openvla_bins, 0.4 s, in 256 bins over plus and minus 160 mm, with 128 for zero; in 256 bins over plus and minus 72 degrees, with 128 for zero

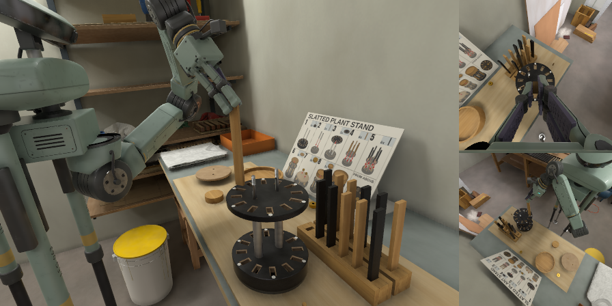R 4 -108 541, 56 82 -6, -53 30 -79, 8. Base. Camera 1272, -9 -95 -31

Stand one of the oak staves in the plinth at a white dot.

129 143 133 128 128 128 0 128 128 128
